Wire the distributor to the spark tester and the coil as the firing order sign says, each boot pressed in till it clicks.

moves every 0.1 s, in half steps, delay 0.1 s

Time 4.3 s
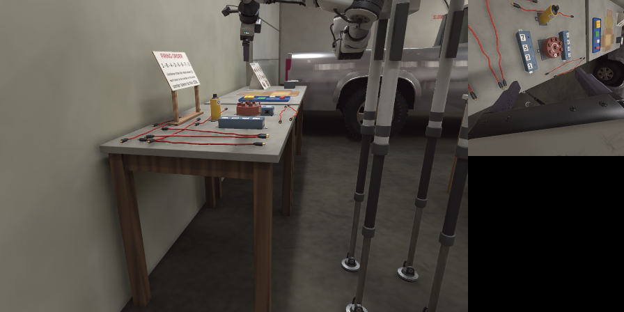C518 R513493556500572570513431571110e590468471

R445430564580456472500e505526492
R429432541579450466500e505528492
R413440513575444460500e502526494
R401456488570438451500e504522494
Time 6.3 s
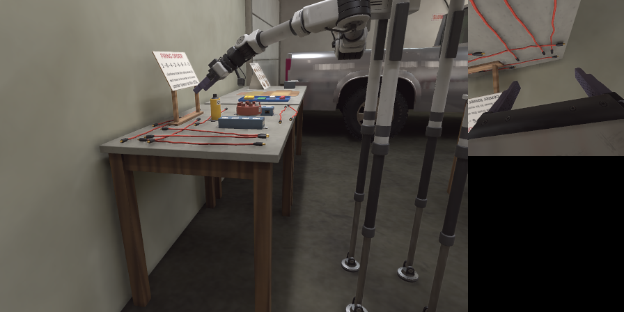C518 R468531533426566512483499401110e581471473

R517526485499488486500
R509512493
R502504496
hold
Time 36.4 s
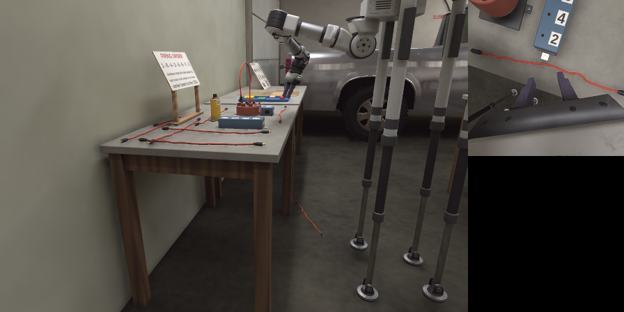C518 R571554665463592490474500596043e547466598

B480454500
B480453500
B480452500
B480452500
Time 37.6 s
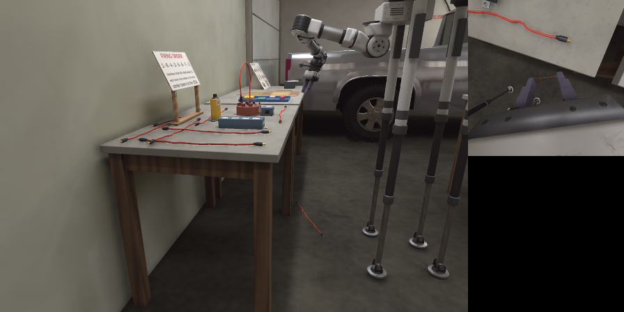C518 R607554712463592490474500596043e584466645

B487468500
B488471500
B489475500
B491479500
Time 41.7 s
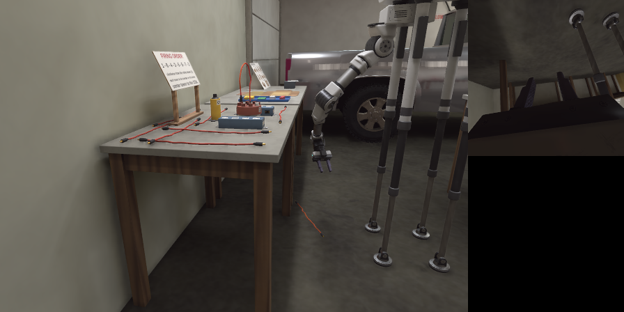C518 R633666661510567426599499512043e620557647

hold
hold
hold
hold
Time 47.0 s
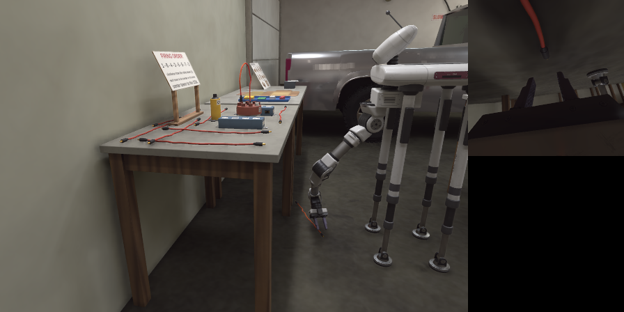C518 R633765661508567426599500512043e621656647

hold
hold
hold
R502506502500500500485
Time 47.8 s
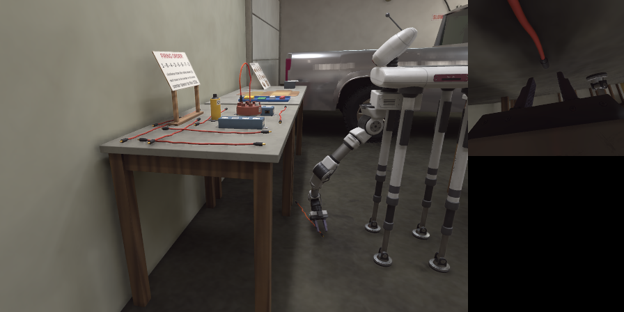C518 R634769663509566426599500512039e623659649

R504532504
R502524502
R500514500
R500506500
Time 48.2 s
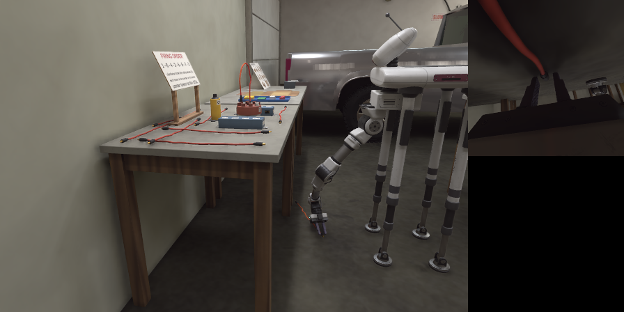C518 R634775664509566426599500513028e628663654

hold
hold
R500500500500500500471
hold
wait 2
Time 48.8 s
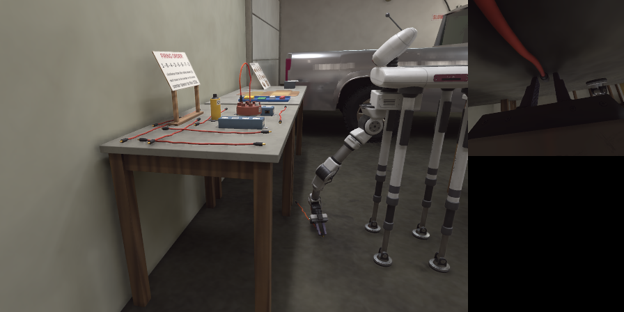C518 R634775664509566426599500513028e628663655

hold
hold
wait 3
R500494500
R500488500e498486502
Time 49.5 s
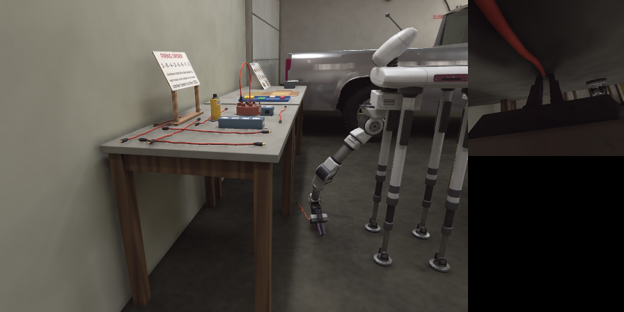C518 R634775664509566426599500513013e628663655

R498480500e500478502
R498472500e504470504
R500468500e502466500
R502460500e500460500
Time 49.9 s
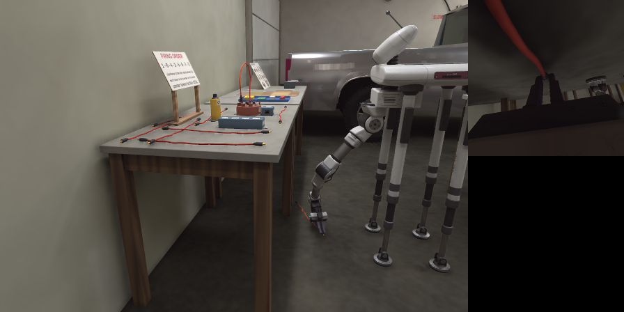C518 R634772664509566426599500513013e628659655

R502454500e498456498
R500448500e494450496
R498446500e492450493
R498452500e496454496
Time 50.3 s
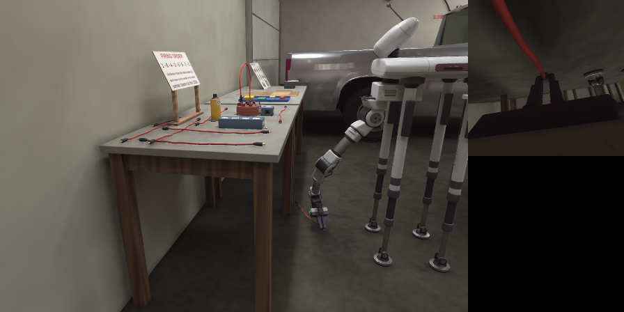C518 R635764664509566426599500512013e627651654

R500456500e500458498
R500458500e502458500
R500458500e500456500
R500456500e500456500
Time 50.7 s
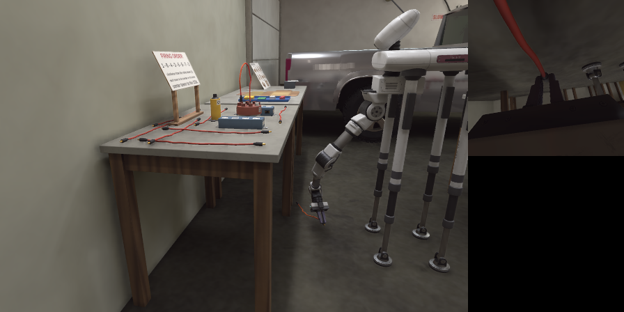C518 R634753664509566426599500513013e627642653

R500456500e498454500
R500456500e500456500
R500456500e500456500
R500456500e502456500
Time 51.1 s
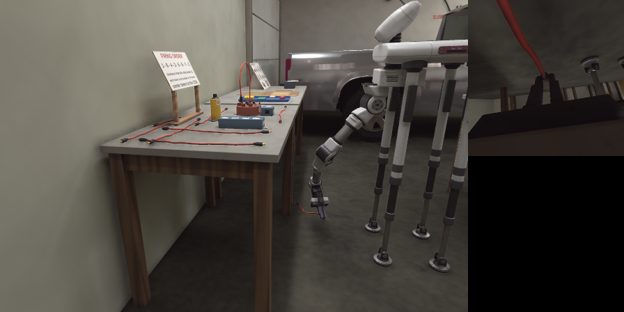C518 R634744664509566426599500512013e627633654

R500454500e500454500
R500456500e500454500
R500458500e500456500
R500458500e500458500
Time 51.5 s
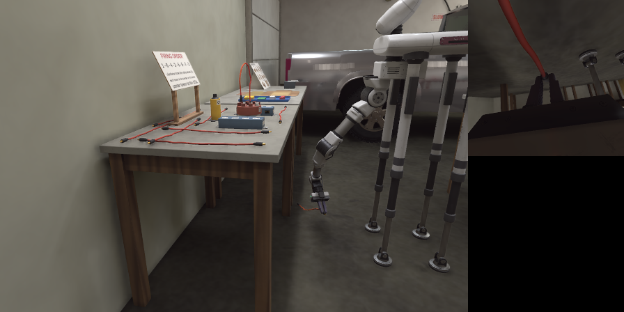C518 R634735664509566426599500513013e627623653

R500458500e500458500
R500458500e500456500
R500458500e500456500
R500458500e500456500
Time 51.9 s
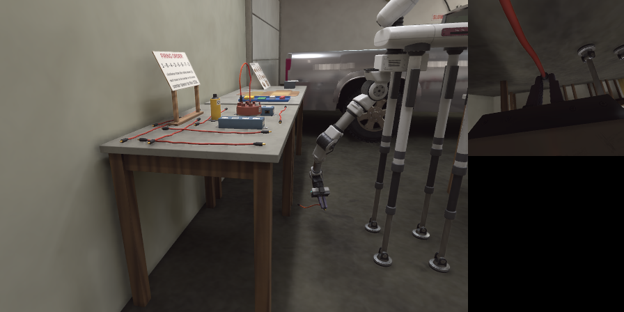C518 R634726664509566426599500513013e627615654

R500458500e500458500
R500458500e500458500
R500458500e500458498
R500458500e500458498
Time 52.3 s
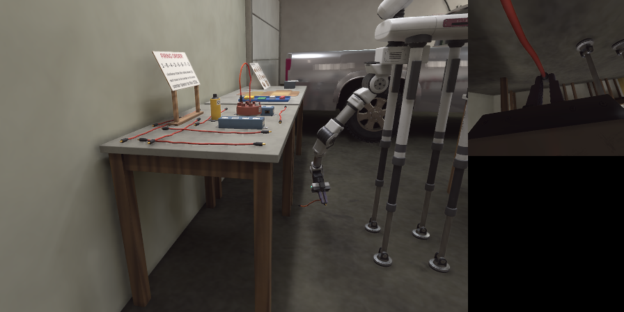C518 R634718664509566426599500512013e627606654

R500458500e500458500
R500458500e502458502
R500456500e500456500
R500454500e498456498
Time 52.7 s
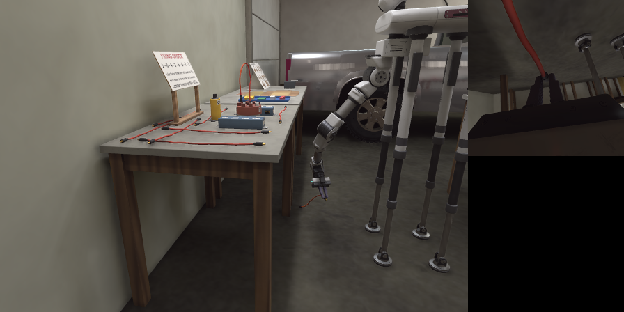C518 R634709664509566426599500513013e627598654

R500458500e500456500
R500458500e502456502
R500456500e500454500
R500454500e498454498
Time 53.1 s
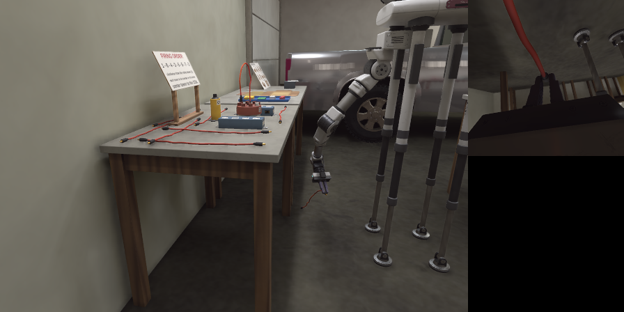C518 R634702664509566426599500513013e627589654

R500454500e498456498
R500458500e502458500
R500458500e500456500
R500460500e502458502
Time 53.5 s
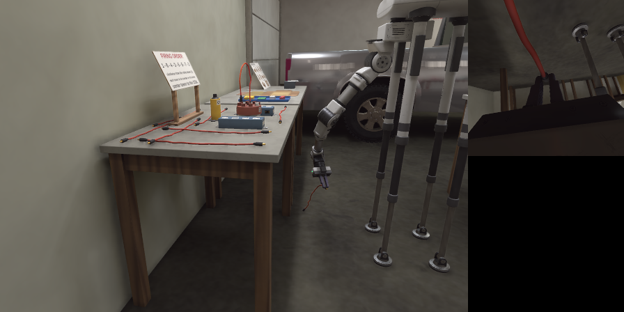C518 R634691664509566426599500513013e627580653

R500456500e500456500
R500456500e500456500
R500458500e502456500
R500464500e506460506
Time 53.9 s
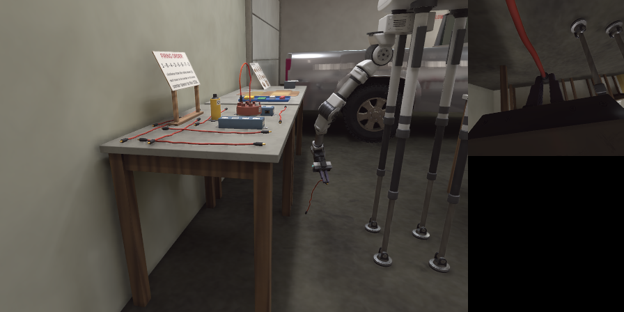C518 R634683664509566426599500512013e627571654

R500470502e508464507
R500478500e506474504
R500486500e502484500
R500492500
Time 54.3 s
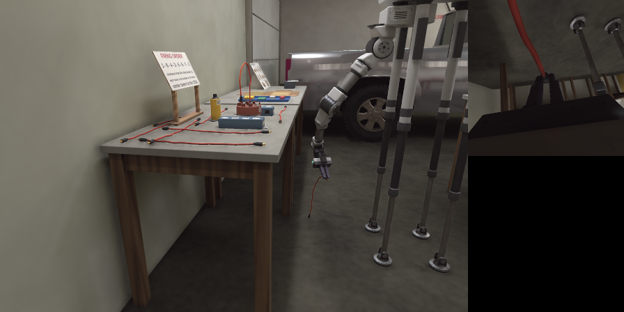C518 R634677664509566426599500513013e628564655

hold
hold
hold
hold
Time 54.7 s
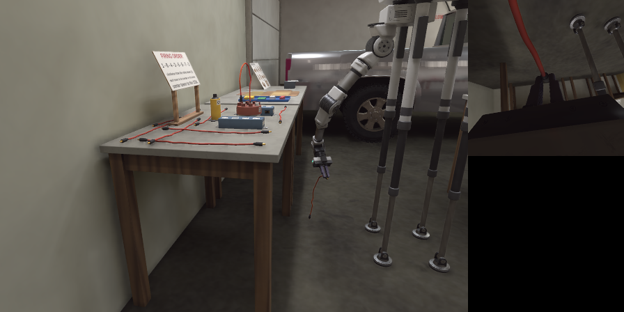C518 R634676664509566426599500513013e628563655

R502494502
R502484506502500498500
R499464512
R499444518502498500500
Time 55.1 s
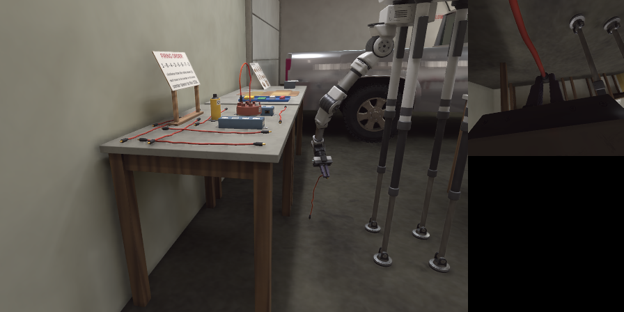C518 R635674664509567426599500512013e627563654

R500420528502498500500
R499402534504498500500e450454474
R499386540504498500500e448446476
R501378542504498500500e452446478
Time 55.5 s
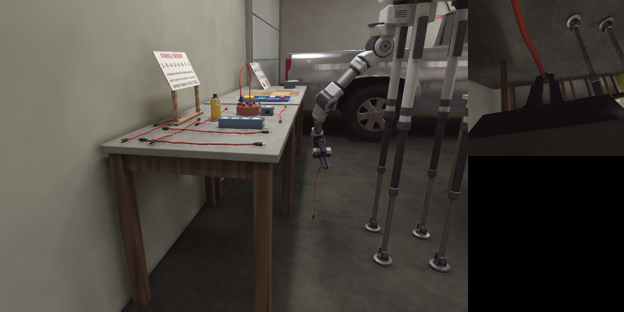C518 R634660670510568428599500513013e619556649

R503374544506496500500e458450477
R501374544510496501500e464452477
R501376544514494501500e455436484
R500376546516490501500e450422492
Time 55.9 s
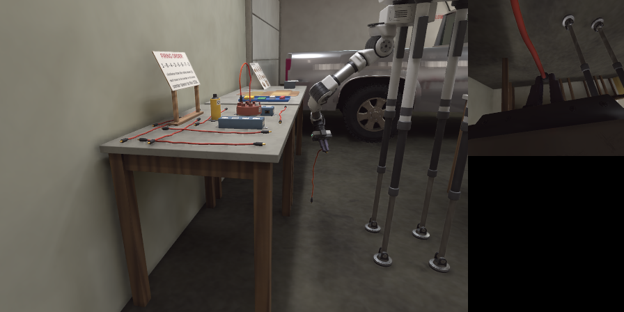C518 R635638677511571431599500515013e610545644

R502376548520488504500e448408498
R504376548522486504500e457412491
R508376547522486504500e460406495
R511376543520486504500e470420494
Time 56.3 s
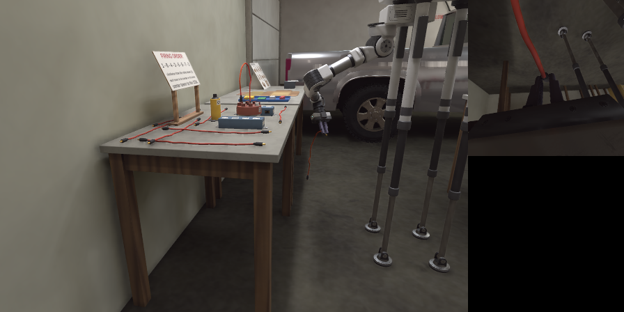C518 R635610687513581442598500522013e600528642

R517376541516488505500e471410506
R525378538512488503500e479418516
R533378535508490501500e484426523
R538378531506492500500e488414531
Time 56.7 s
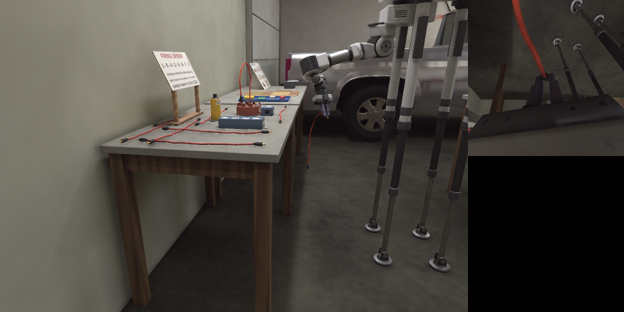C518 R638585695515587453595500530013e594511643

R540378529504492500500e491412535
R542378529502492500500e495424536
R542378529500488498500
R540376527502484498500
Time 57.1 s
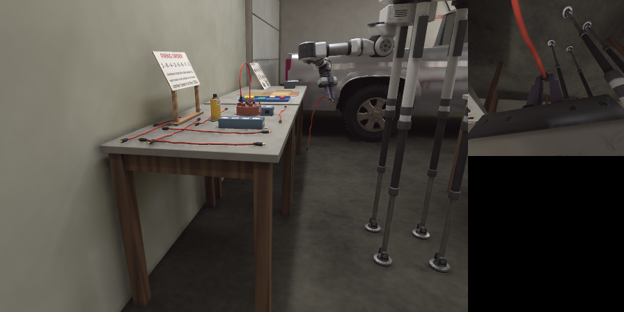C518 R646560701516589457593500536013e592494649

R536374523502474500500e503436510
R533374519504462500500
R527372514504450502500
R521370512506440502500
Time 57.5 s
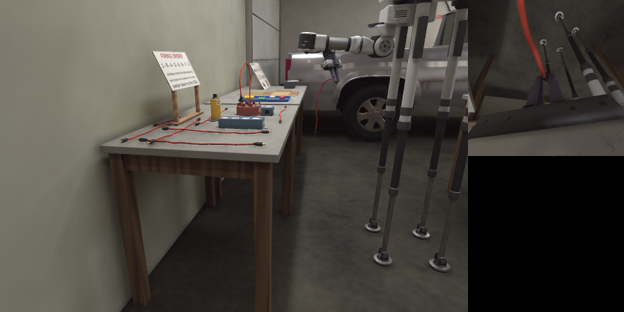C518 R653535706522590462586500551013e593482651

R517368509506432502500
R515366509506428504500
R515366509506428504500e526426446
R515368511504428506500e521446460
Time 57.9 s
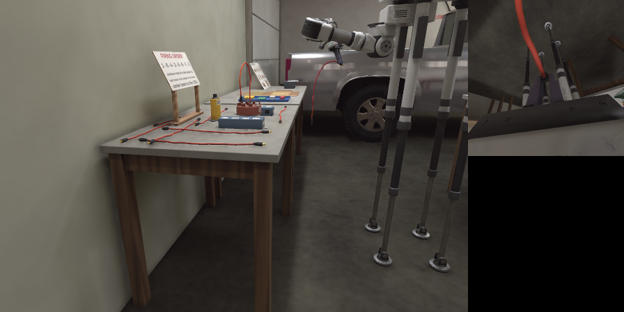C518 R657509708533592478556500583013e596466642

R511370509504428506500e514468475
R505372508502428506500e511476487
R492384501502430504500e514474477
R474402496500432504500e514478469
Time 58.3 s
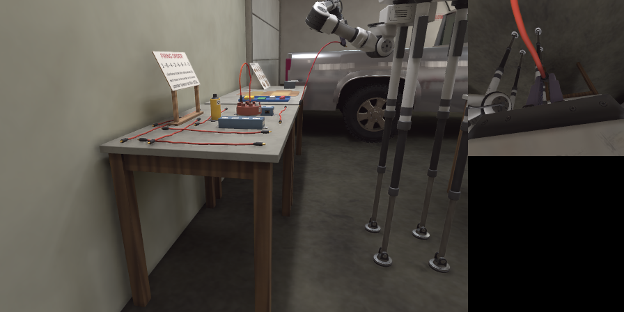C518 R660486709534594494516500599013e600457636

R445426486500438502500e512492455
R419450478500442502500e513502439
R396474470500448502500
R382488465498450502500e527504412
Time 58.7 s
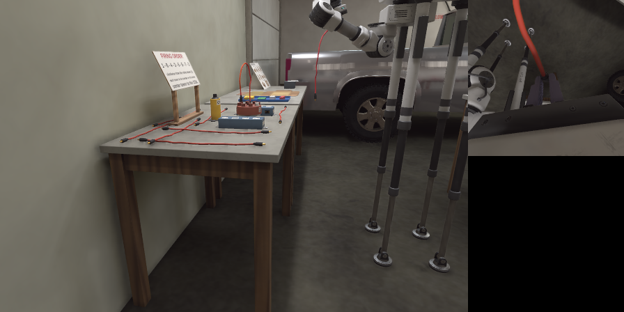C518 R651467707531595511467500594013e603455627

R375494462498452500500e531504414
R373496460500452502500
R373496458500452502500
R373498458500452502500
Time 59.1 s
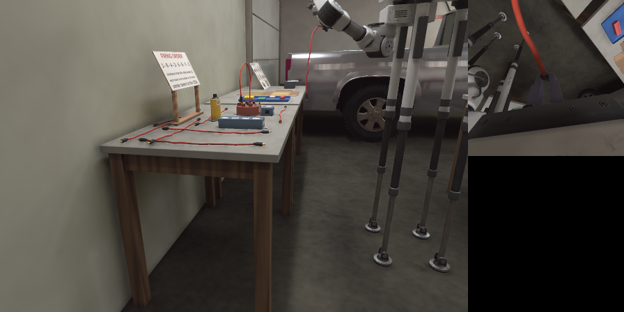C518 R627465699525595520437500578013e608457610

R373498460500454502500
R373498460498454502500
R379496460498454500500
R386498465500458502500e513490487
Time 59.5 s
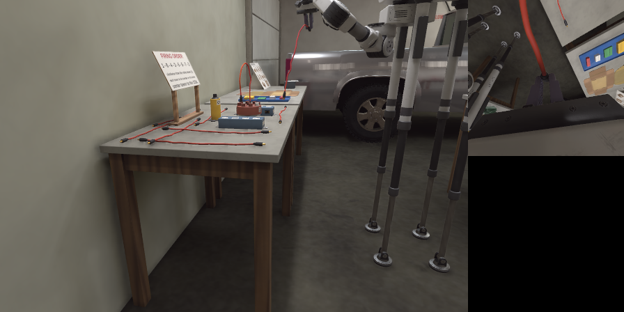C518 R601465691517595527415501553013e612458602

R406498471500466502500
R427498478500474502500
R453498486498482502500
R472500494498490502500
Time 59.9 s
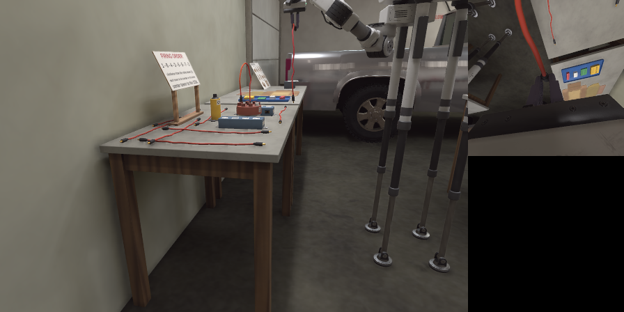C518 R582464684510595530405501530013e613457600

R488500499
R496500500500498500500
hold
hold
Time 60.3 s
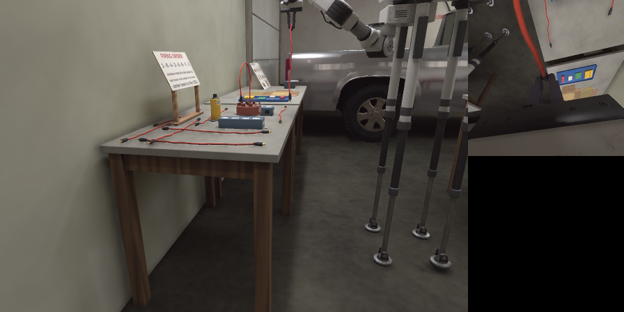C518 R578465683508595530403501526013e613457601

hold
hold
hold
B500501500
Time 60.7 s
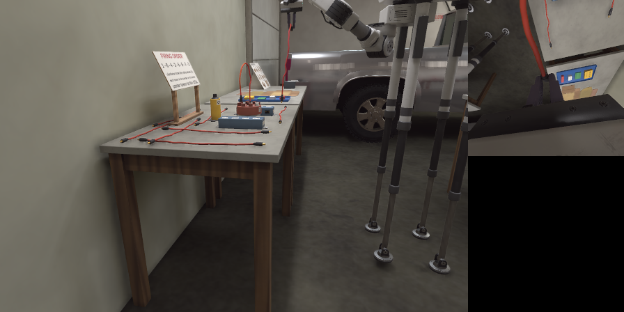C518 R578465683508595530403501525013e613457601

B501504500
B503509500
B504515500
B505520500
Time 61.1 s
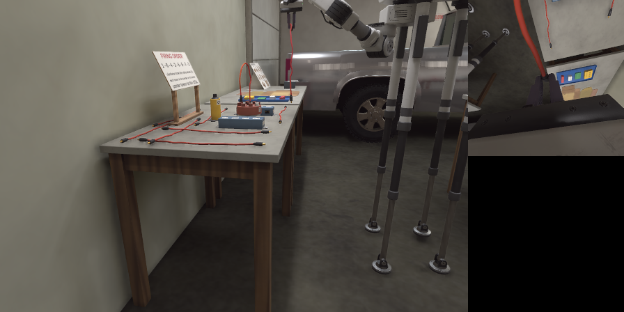C518 R577464682508595530403501525013e613457600

B506525500
B508529500
B509533500
B510537500
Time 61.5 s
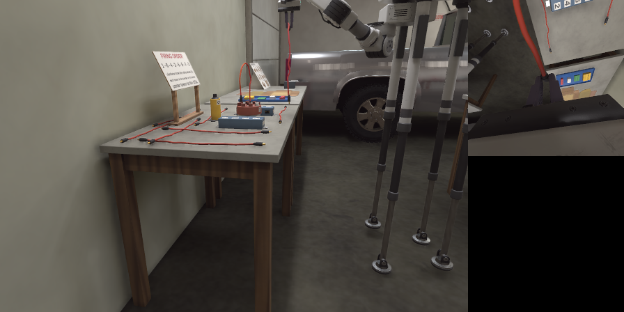C518 R573464674508595530403501525013e608457591

B510540500
B511543500
B511544499
B512546499
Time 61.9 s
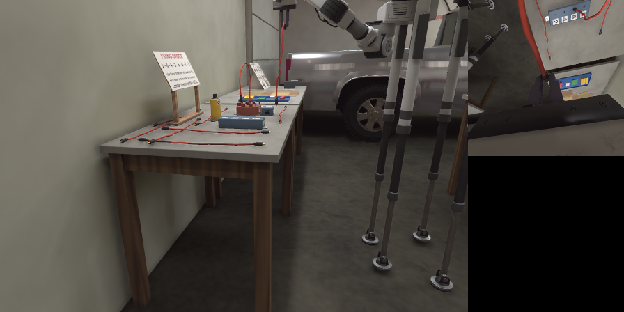C518 R565465659508595530403501525013e600457577

B512546500
B512547500
B512546500
B512545500
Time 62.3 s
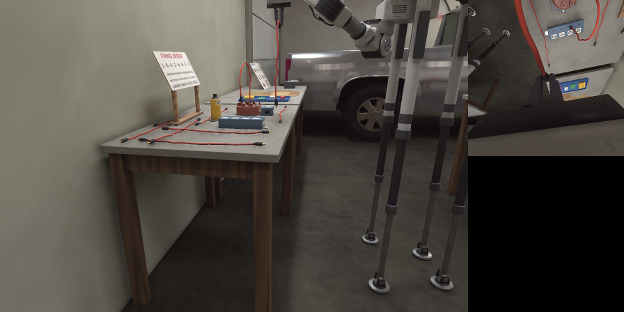C518 R555465643508595530403501525013e590457560

B511542500
B510540500
B510537500
B509534500
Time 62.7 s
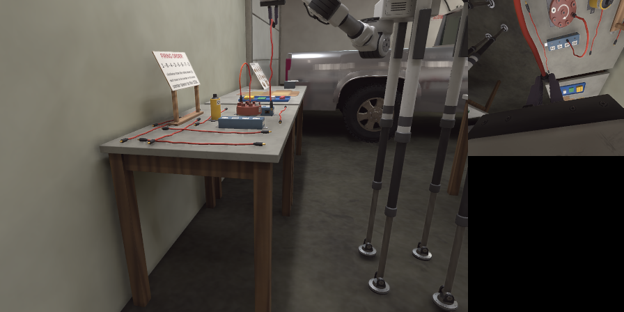C518 R546465627509595530403501525013e581457544

B508530500
B506525500
B505520500
B504515499
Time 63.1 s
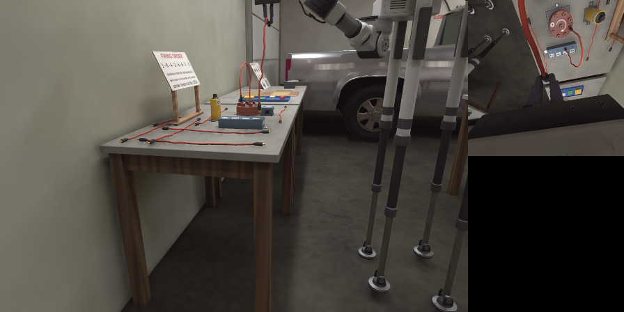C518 R540465616509595530403501525013e575457533

B503510499
B502505500
hold
hold
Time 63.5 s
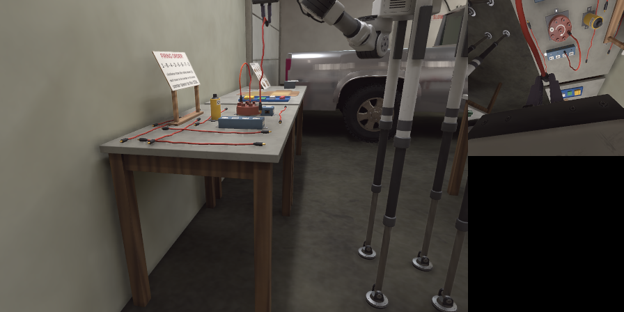C518 R537465612509595530403501526013e572457529

hold
hold
hold
hold
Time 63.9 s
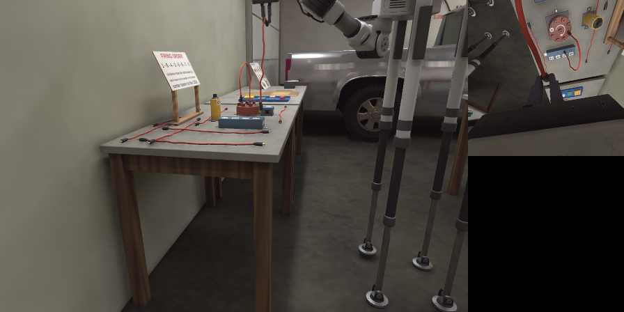C518 R537465612508595530403501526013e573457529

hold
hold
hold
hold
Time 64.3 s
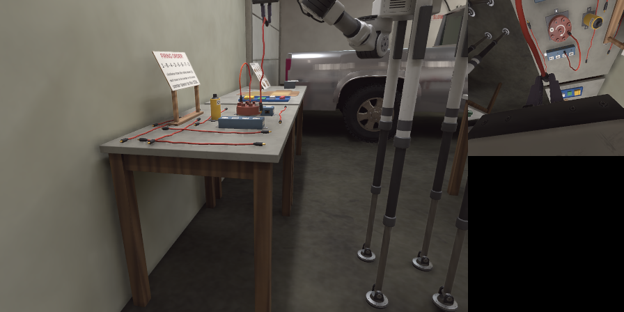C518 R537465612508595530403501526013e572457529

hold
hold
hold
hold
